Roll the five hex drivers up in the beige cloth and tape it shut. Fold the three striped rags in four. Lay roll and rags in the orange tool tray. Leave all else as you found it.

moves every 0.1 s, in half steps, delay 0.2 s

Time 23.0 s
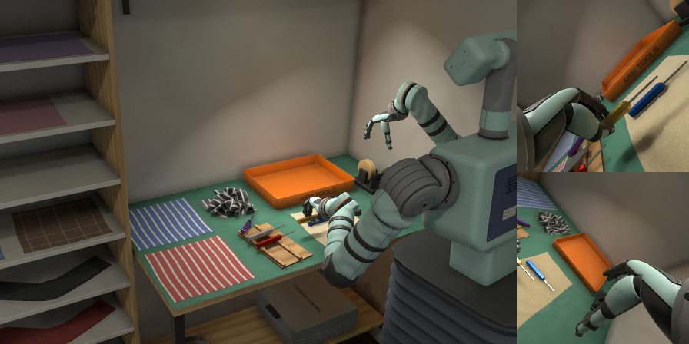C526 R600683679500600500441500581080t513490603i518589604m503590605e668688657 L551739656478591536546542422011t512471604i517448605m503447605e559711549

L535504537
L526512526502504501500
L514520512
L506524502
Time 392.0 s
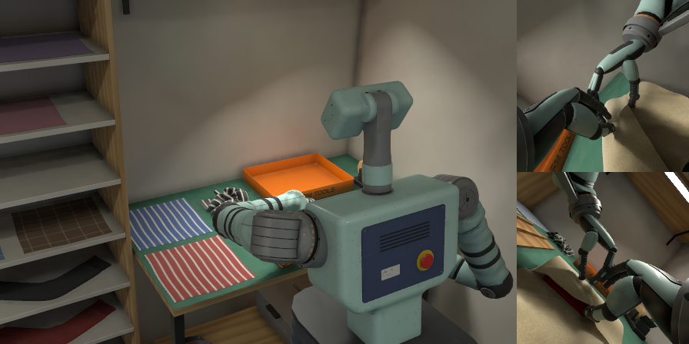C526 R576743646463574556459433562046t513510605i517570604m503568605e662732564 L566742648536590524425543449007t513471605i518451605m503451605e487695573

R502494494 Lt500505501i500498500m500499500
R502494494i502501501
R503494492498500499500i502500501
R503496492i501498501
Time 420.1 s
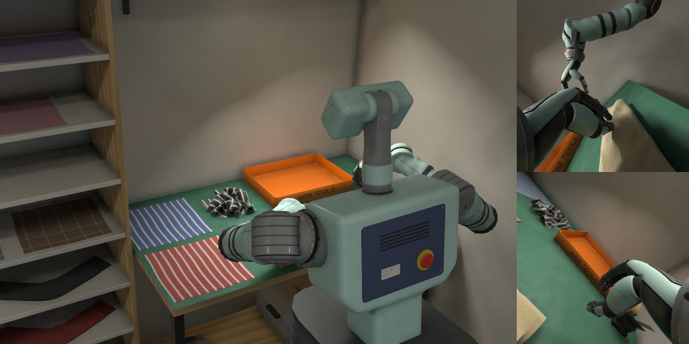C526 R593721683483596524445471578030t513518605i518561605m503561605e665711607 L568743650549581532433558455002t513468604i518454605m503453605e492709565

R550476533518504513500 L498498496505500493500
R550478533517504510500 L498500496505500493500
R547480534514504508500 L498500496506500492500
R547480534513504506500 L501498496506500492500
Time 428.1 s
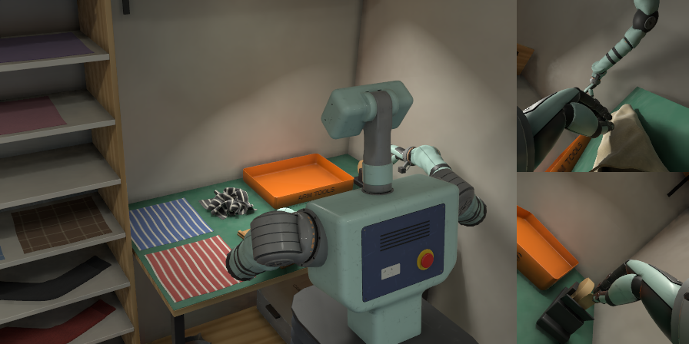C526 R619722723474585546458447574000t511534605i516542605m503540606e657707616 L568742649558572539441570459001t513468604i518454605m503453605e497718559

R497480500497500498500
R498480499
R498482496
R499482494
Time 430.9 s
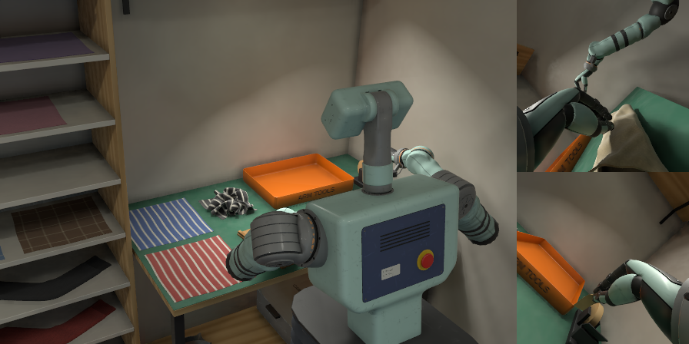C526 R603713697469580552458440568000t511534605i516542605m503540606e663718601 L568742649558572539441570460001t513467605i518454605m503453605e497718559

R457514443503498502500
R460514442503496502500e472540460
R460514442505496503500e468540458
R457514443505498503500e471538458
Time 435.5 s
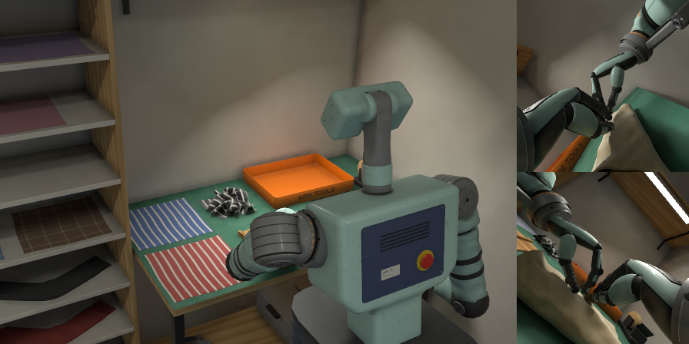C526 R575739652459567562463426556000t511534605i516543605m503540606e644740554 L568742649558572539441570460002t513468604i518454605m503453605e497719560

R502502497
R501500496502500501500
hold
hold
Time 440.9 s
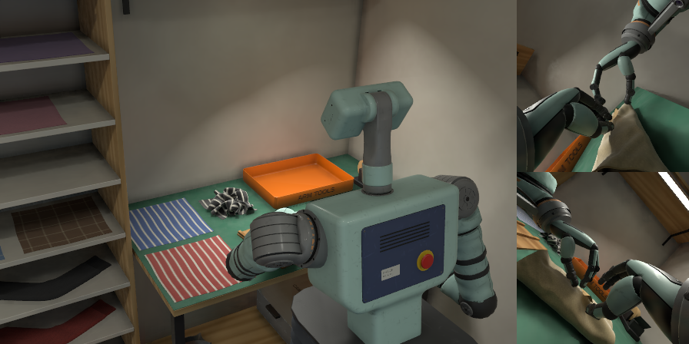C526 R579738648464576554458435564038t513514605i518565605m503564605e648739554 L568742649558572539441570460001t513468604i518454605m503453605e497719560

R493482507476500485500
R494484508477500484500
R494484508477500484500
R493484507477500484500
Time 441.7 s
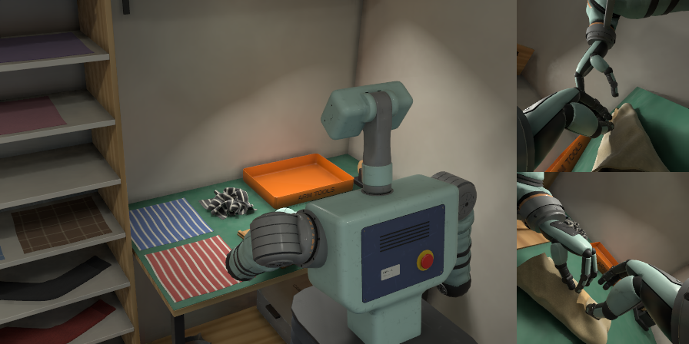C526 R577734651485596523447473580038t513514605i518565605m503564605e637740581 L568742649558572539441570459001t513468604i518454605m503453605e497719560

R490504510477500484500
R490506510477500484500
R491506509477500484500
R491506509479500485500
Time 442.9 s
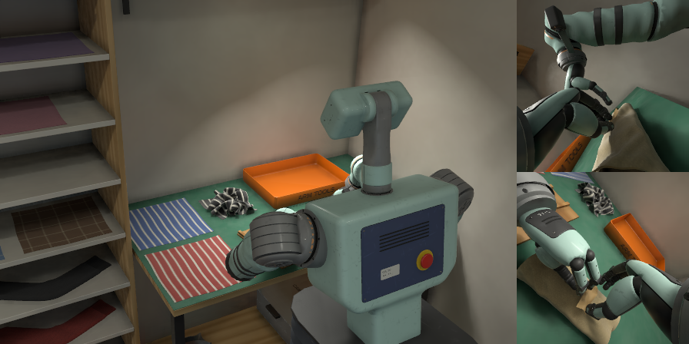C526 R573738655509599486446517582038t513514605i518565605m503564605e619735598 L568742649558572539441570460001t513468604i518454605m503453605e497719560

R500500500495500497500
R497502500493500495500t500505500i500495500m500495500
R496504502492500494500t500501500i500499500m500499500
R495504504489500492500t500506499i500496500m500498500
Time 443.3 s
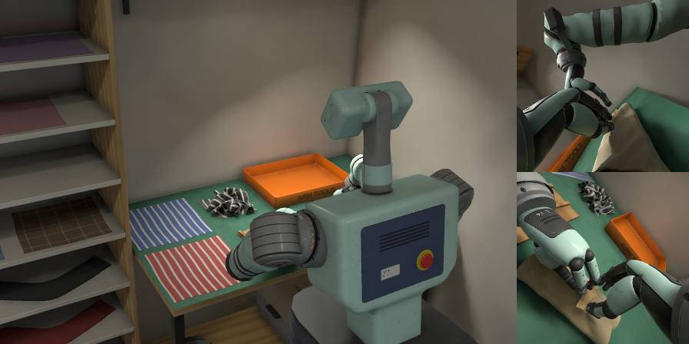C526 R573738655511598483446520582030t513518605i518561605m503560605e618735599 L568742649558572539441570460002t513468604i518454605m503453605e497719560

R495504504489500492500t500501500i500499500m500499500
R496504502489500492500t500506499i500495499m500497499 Lt499504501
R496504502490500493500t500499500i500499500m500499500
R496502502493500495500t500499500 Lt499504502
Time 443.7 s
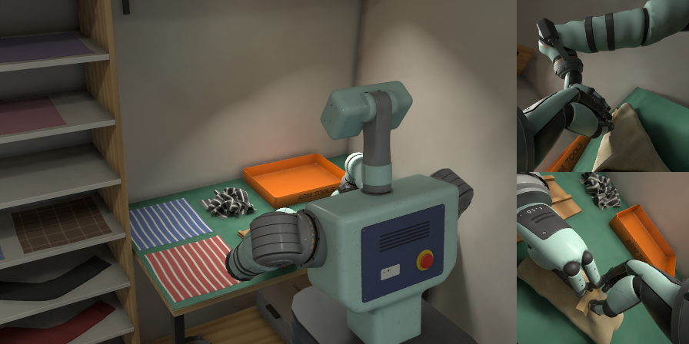C526 R572740656516596475448530580024t513521604i518558605m503558605e614733602 L568742649558572539441570460002t513468604i518454605m503453605e497718560

R498500499495500497500
Ri500501500
hold
R500496500
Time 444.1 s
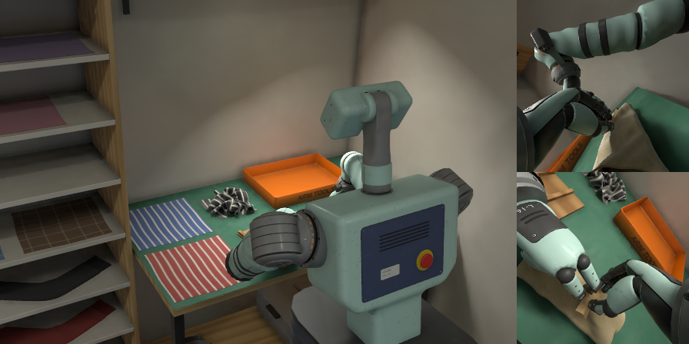C526 R572741657520593470449536578023t513521604i518557605m503557605e612732603 L568742649558572539441570460001t512467605i518454605m503453605e497718560

Lt500505500
hold
hold
R500498497
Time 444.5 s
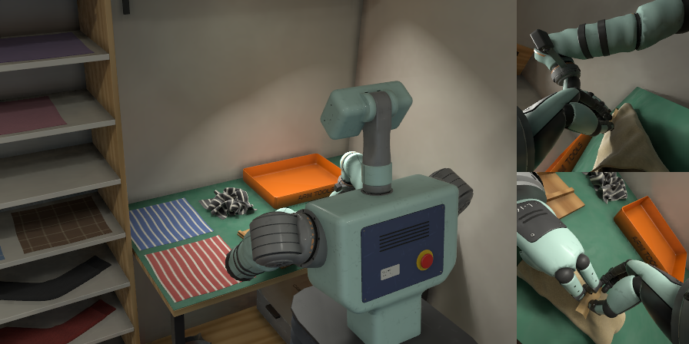C526 R572741657520593470449536578024t513521604i518558605m503557605e612732604 L568742649558572539441570460001t513468605i518454605m503453605e497719560

R500502497
R500502497
R500502497
R500502497
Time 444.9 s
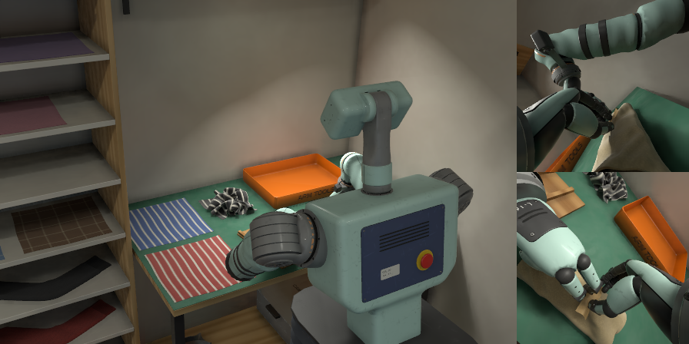C526 R572742657519593470449536578024t513521604i518558605m503557605e613732603 L568742649558572539441570460002t513468604i518454605m503453605e497719560

R501502498
R502502497
R500500497
R500500497
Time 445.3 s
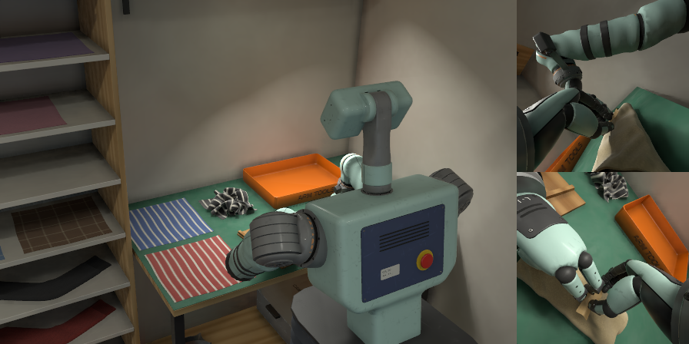C526 R572744657520593470449536578024t513521604i518558605m503557605e613732603 L568742649558572539441570460002t513468604i518454605m503453605e497719560

R500502497
R500502497
R500500497
hold
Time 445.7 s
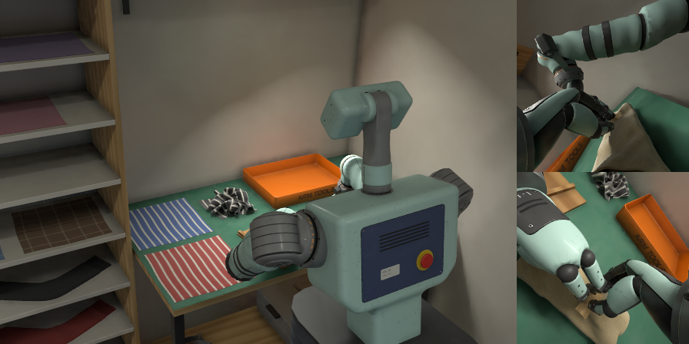C526 R572745657520593470449536578024t513521604i518558605m503557605e614733603 L568742649558572539441570460002t513468604i518454605m503453605e497719560

R500498497
hold
hold
Lt500504501
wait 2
Lt500503501
R500498497
R500500497
hold
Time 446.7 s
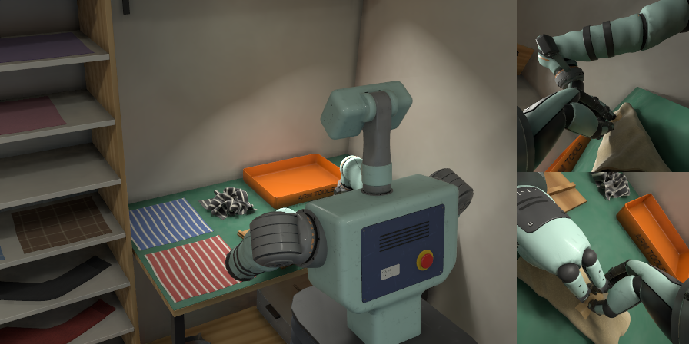C526 R572745657519593470449536578024t513521604i518558605m503557605e614733602 L568742649558572539441570460002t513468604i518454605m503453605e497719559

hold
R502500497
hold
Lt499504501
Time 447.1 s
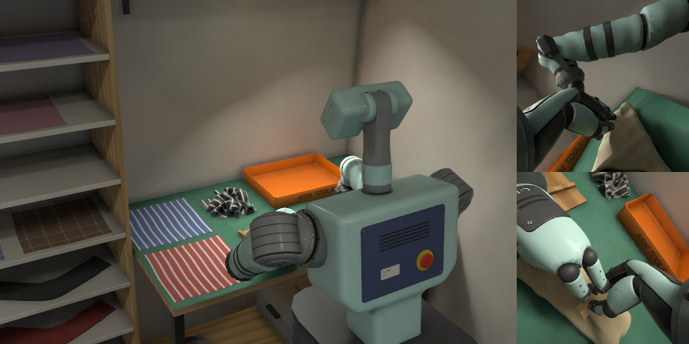C526 R572745657519593470449536578024t513521604i518558605m503557605e615733602 L568742649558572539441570460001t513468604i518454605m503453605e497719559

Rt500501501i500500501
hold
R500500497
hold
Lt498504501
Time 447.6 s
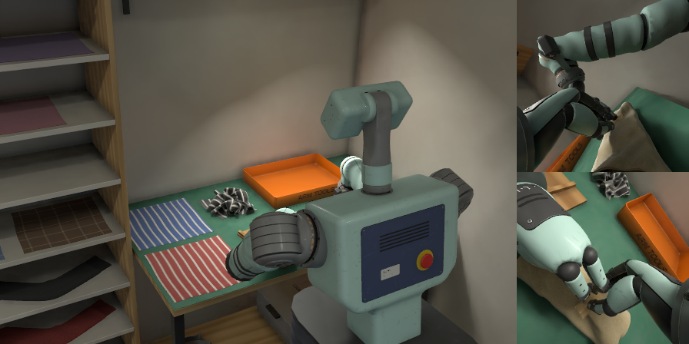C526 R572745657520593470449536578025t513520605i518558606m503557605e615733602 L568742649558572539441570460001t513468604i518454605m503453605e497719560

Ri501500499
Rt499502499
hold
hold
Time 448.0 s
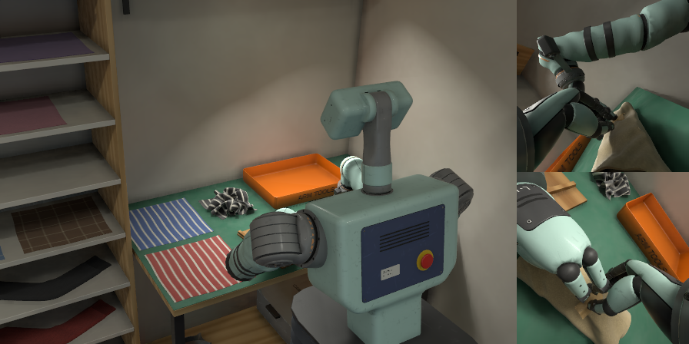C526 R572745657520593470449536578025t513520605i518558605m503557605e614733602 L568742649558572539441570460001t513468604i518454605m503453605e497719560

hold
R501498496503500502500t499496499i500505500m500505500
R502496494505500503500t499491500i499510500m500509500
R502496494508500506500t500490500i499510500
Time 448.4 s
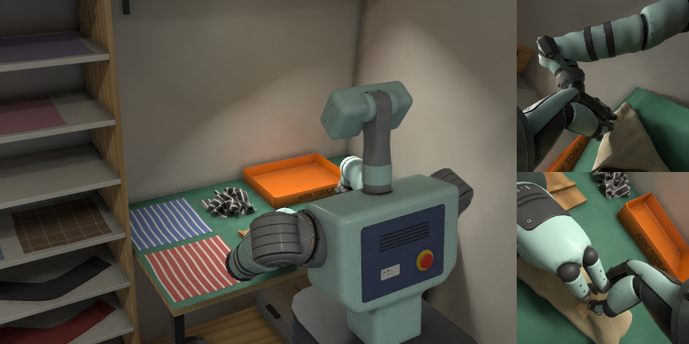C526 R572745657519593470449536578025t513520604i518558605m503558605e614733602 L568742649558572539441570460001t513468604i518454605m503453605e497719560

R502494494510500507500t500491500i499505500
R503496492511500508500t501497500i500501500
R504498491513500509500t501500500i500499500
R503500492514500508500
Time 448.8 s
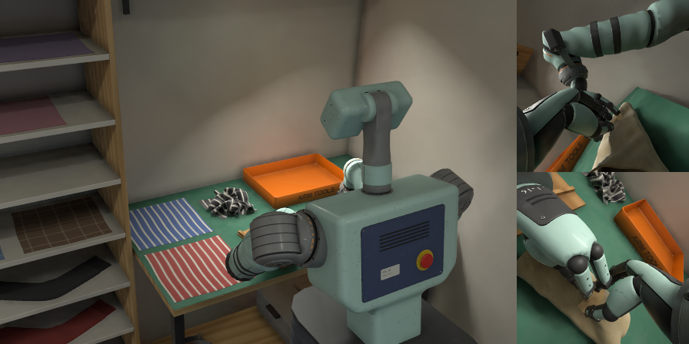C526 R573745656514596477447527581044t512510604i517568605m503566605e619735599 L568742649558572539441570460001t512468604i518454605m503453605e497719560

R503500492513500506500t500501500 Lt500504501
R503502492511500508500
R502502494511500508500
R502502494510500507500
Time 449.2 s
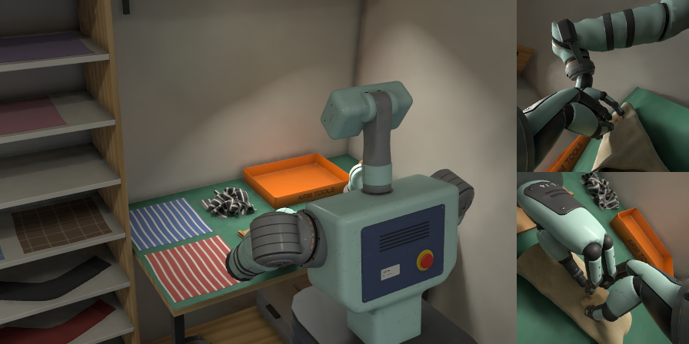C526 R573746655509599487446515583043t513511604i518567605m503566605e624737595 L568742649558572539441570460002t512468604i518454605m503453605e497719560

R502502494510500507500
R501502496508500506500
R501502496505500503500
R500500497503500502500 Lt500504501
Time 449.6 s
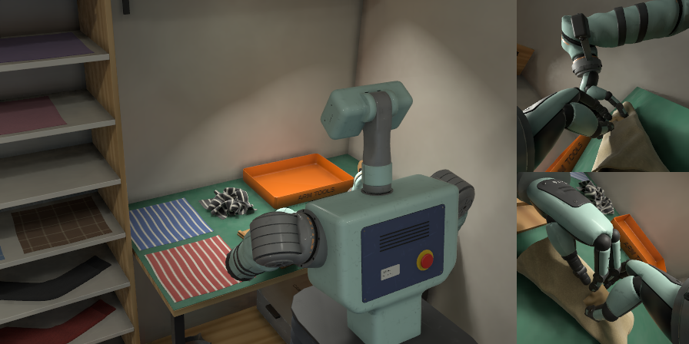C526 R573747654504600494445507583043t512512604i517567605m503566605e628738592 L568742649558572539441570460002t512468604i518454605m503453605e497719560

Ri500499500
hold
hold
Rt500505500i500495500m500495500
hold
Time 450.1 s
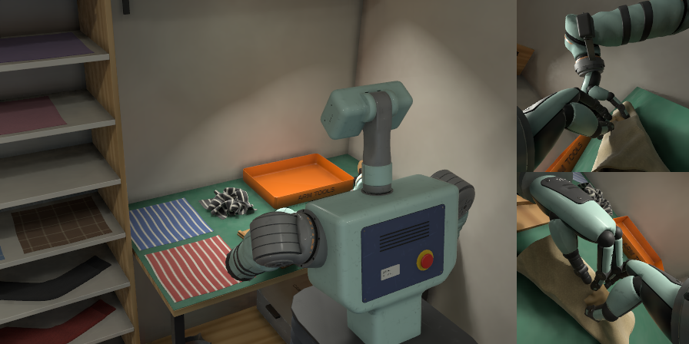C526 R573747654503600496445505584042t512512604i517567605m503566605e629738590 L568742649558572539441570460002t513468604i518454605m503453605e497719560

Rt500501500i500498500m500499500 Lt500504501
Rt501504500i500497500m500499500
Rt501507499i500495499
hold
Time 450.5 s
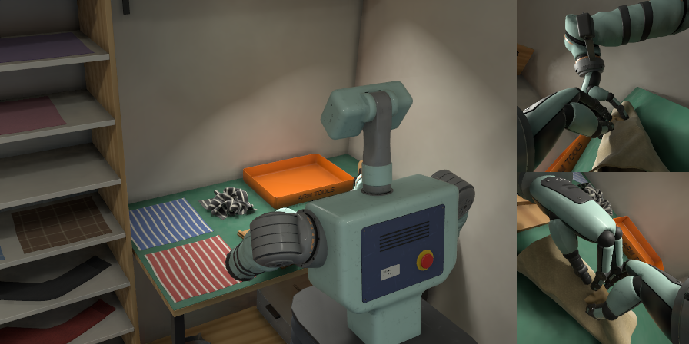C526 R573747654503600496445505584037t512514604i517564605m503563605e629738590 L568742649558572539441570460002t513468604i518454605m503453605e497719560

Rt500507499m500498499
hold
Ri500495500
Rm500499500
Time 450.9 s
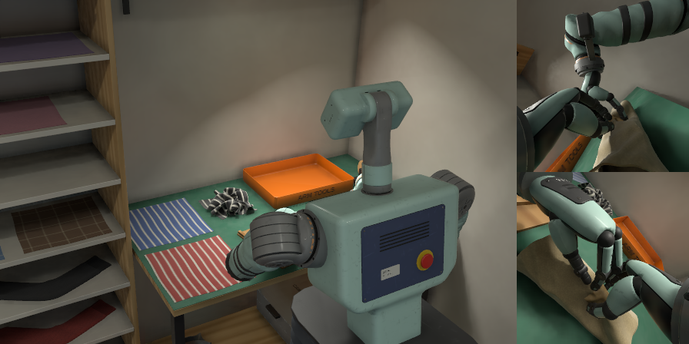C526 R573747654503600496445505584033t512517604i517564605m503561604e629738590 L568742649558572539441570460002t513468605i518454605m503453605e497719560

hold
Lt500503501
Ri500494499
Rm500499500
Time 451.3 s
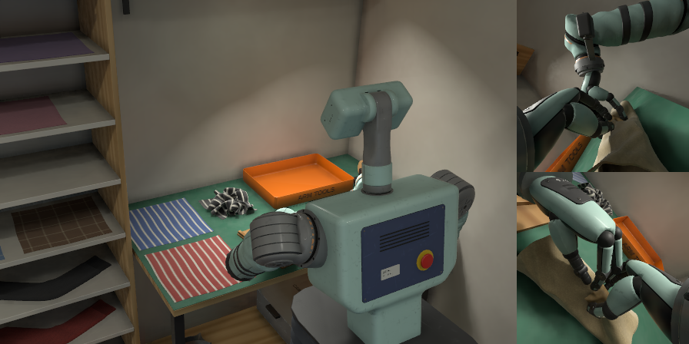C526 R573747654503600496445505584033t512517604i517564606m503561605e629738590 L568742649558572539441570460002t513468605i518454605m503453605e497719560

hold
Rt501506499
hold
Lt499504500
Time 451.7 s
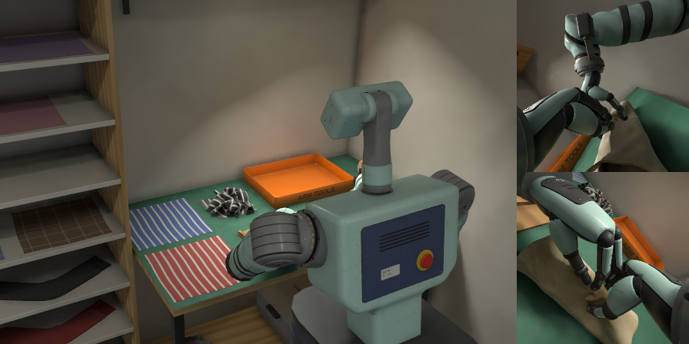C526 R573747654503600496445505584033t512517604i517564605m503560605e629738590 L568742649558572539441570460001t513468605i518454605m503453605e497719560

hold
Lt499509500i500495500m500496500
Rt500501500i500499500m500503501 Lt499515501i500490500m500490500
Rt500496501i500503500m500507501 Lt499521501i500487500m500488500
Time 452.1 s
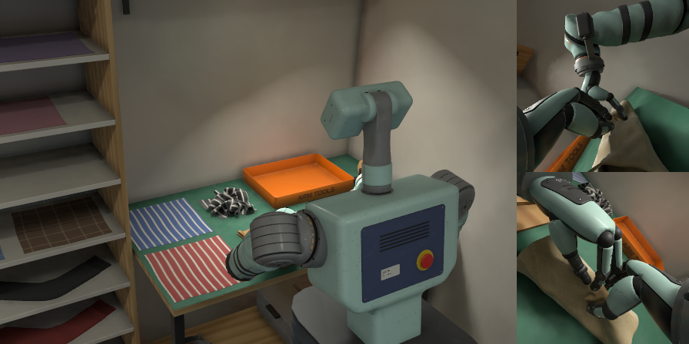C526 R573747654503600496445505584032t513517604i517564605m503560605e629738590 L568743649558572539441570460002t513468604i518454605m503453605e497719560

Rt500493500i500505500m500508500 Lt499522501m500490500
Rt500493500i500505500m500506500 Lt499522500
Lt499523501m500496500
Rt500498500 Lt500516500m500496500
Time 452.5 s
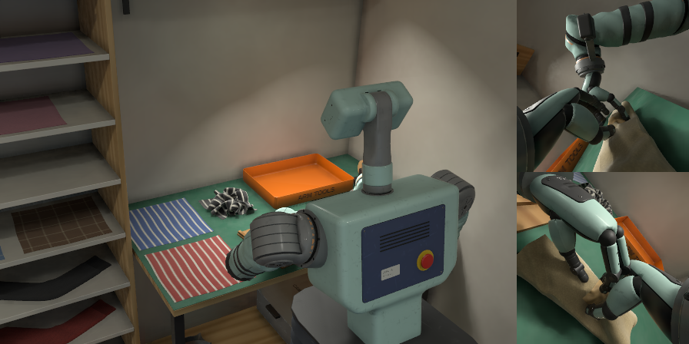C526 R573747654502600496445505584044t513511604i518568605m503568605e629738591 L568742649558572539441569460027t512480604i518440605m503441605e496718560

Lt500506500
Lt499504501
Lt499502501m500498501
Lt499501501
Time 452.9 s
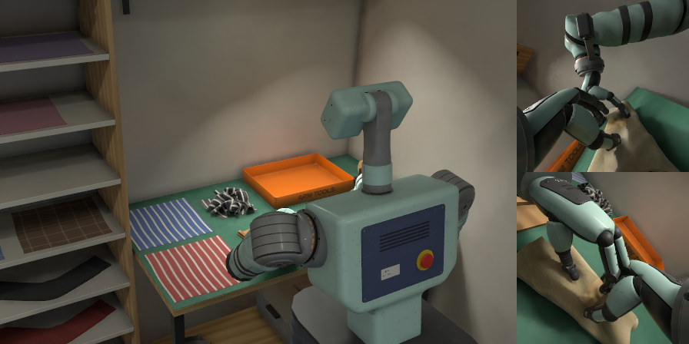C526 R573747654502600495445505584047t513509604i518569605m503569605e629738591 L568743649558572539441570460036t513489604i518440605m503439605e497719559

Lt500501501
Lt499500500
Lt499500500
Lt499499500
Lt500499500
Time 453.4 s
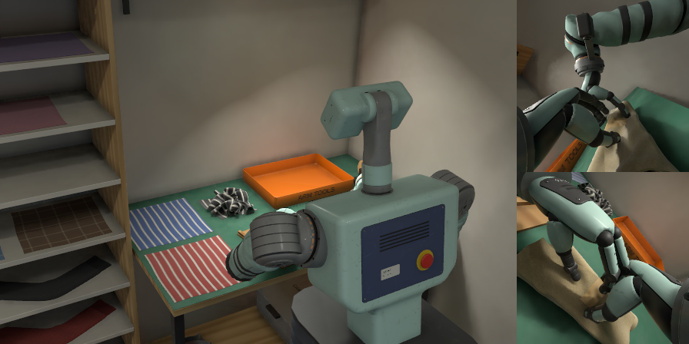C526 R573747654502600495445505584047t513509604i518569605m503569605e629738590 L568743649558572539441570459034t513486605i518440605m503438606e497719559

R500496497 Lt500498500
R500494497 Lt500498500m500500499
R500492497 Lt500498500
R500488497 Lt500498500
R500482497
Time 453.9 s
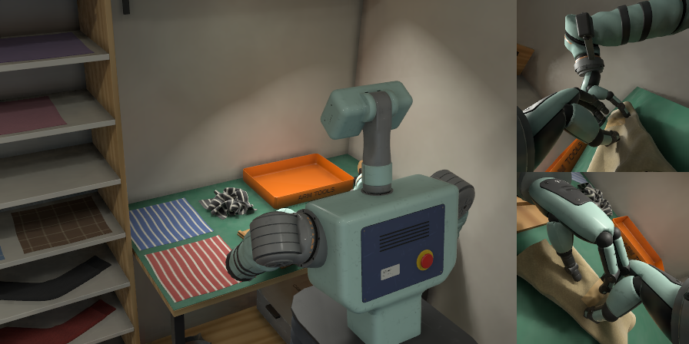C526 R573747654502600495445505584047t513509604i518569605m503569605e629738591 L568743649558572539441570460032t513484605i518440605m503438606e497719559

R500480497
R500480500 L498494496m500501501
R503478502 L495490494499502502500
R505476506503500500500 L491486491497502505500m500501500
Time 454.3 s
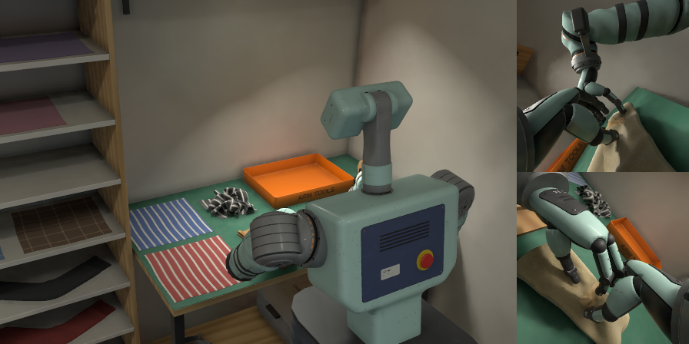C526 R573745654503600496445505584047t513509604i518569605m503569605e628738592 L568743649558572539441570460031t513483605i518440605m503439605e497719559

R506472509503500502500 L490482490497500508500
R509470511503500502500 L486480488497500508500
R511468513503500502500 L485478487495500507500e461468509
R511470513504500501500 L483478486495500507500e458462512
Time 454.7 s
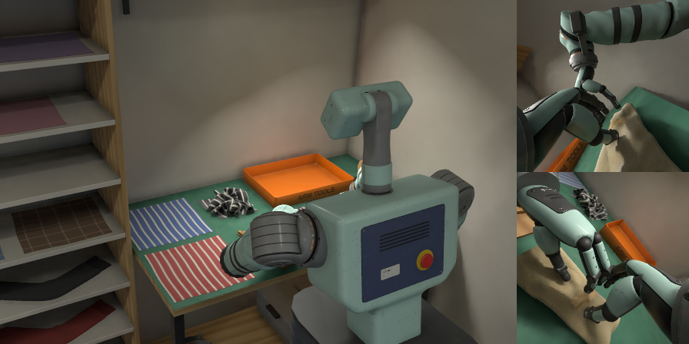C526 R575739656501600497445503584047t513509604i518569605m503569605e628736595 L566740648555575537438566458030t513482605i518440605m503440605e490715561

R510472510504500501500 L480474483494498508500e455456512
R510474510503500502500 L475472480493496510500e449442513
R511476513503500502500 L470470476492496511500
R512478514503500502500 L465468473491494513500
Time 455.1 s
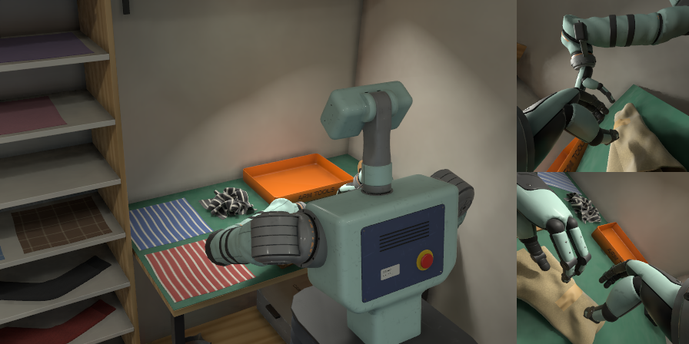C526 R577733660500600500445500584047t513509604i518569605m503569605e628735598 L561736645550580535434561455030t513482605i518440605m503440605e479703563

R512480511503500502500 L466466471491494513500
R512482511503500502500 L466466471489494512500
R512482511503500502500 L464468472489492512500e505334528
R510482510 L469472475489492512500
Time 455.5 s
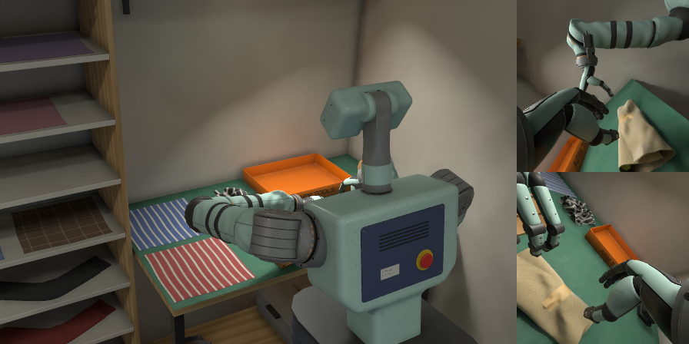C526 R580729663498600502445497584047t513509604i518569605m503569605e630733601 L553730640541586532432551448030t513482605i518440605m503440605e470673569

R508486506503500500500 L477478481493494510500
R503490502 L488486486495498507500
R500494500502500501500 L496492492
hold
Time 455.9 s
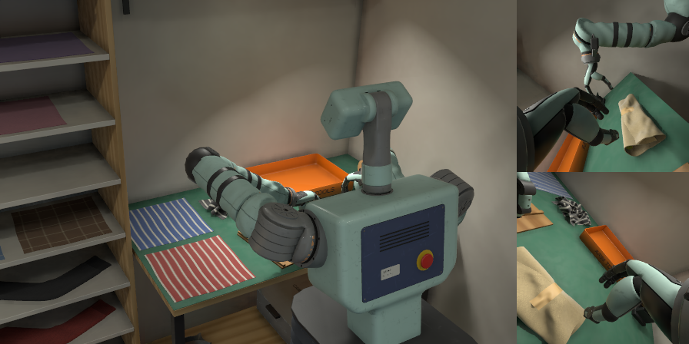C526 R582727665498600504445495583047t513509604i518569605m503569605e630732602 L547725636533590528431543442030t513482605i518440605m503440605e472652570

L500498497500500500500
hold
L501496496
hold
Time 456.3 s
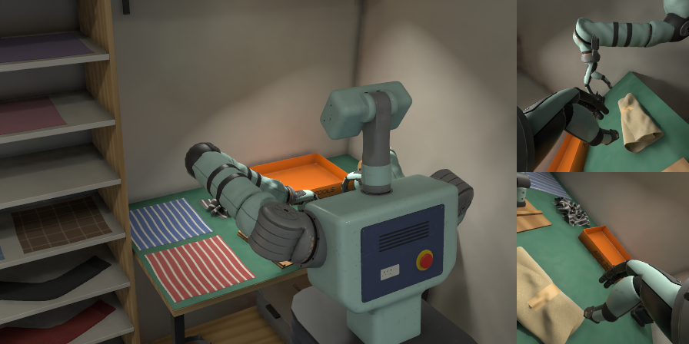C526 R582727666497600504445495583047t513509604i518569605m503569605e630732602 L546725635532591527431542441030t513482605i518440605m503440605e472652570

B500502500
B499512500
B499527500
B499540500
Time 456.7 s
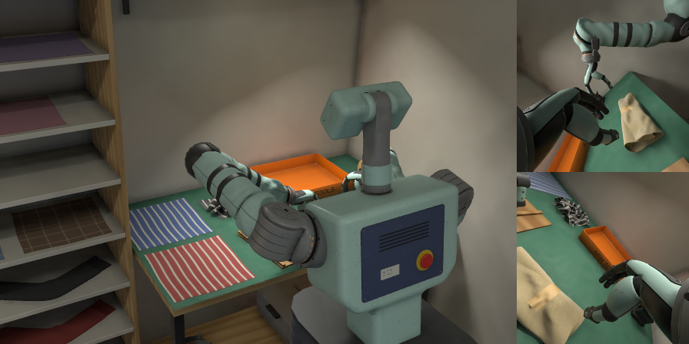C526 R581727665497600504445495583047t513509604i518569605m503569605e629732601 L546725635532591527431542441030t513482605i518440605m503440605e470652569

B499550500
B498555500
B498555500
R507498500 B499549500
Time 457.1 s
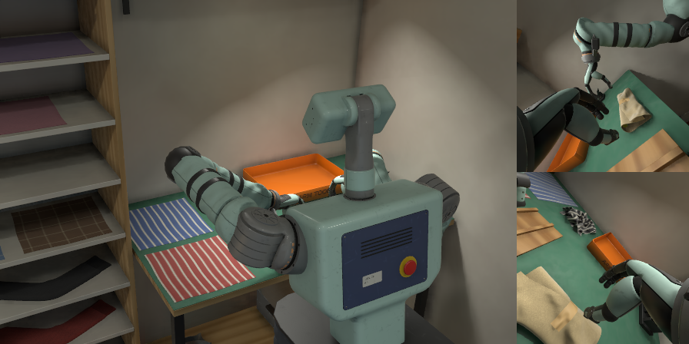C526 R564726655497600504445495583047t513509604i518569605m503569605e610732590 L529725625532591528431543441030t513482605i518440605m503440605e452652558

B499539500
B499526500
B499511500
hold
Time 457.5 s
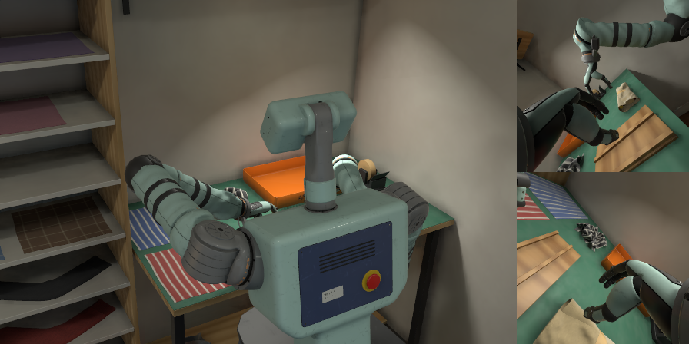C526 R547726645498600504445495583047t513509604i518569605m503569605e596732581 L511724615533590528431543441030t513482605i518440605m503440605e437652550

hold
hold
hold
hold
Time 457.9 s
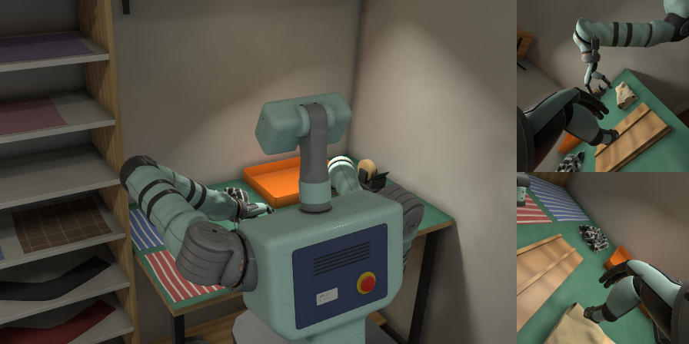C526 R548727645497600504445495583047t513509604i518569605m503569605e596732581 L512725615532591527431542441030t513482605i518440605m503440605e437652549

L500498493
L512502484494502498500
L524510466485508497500
L537518445477512494500
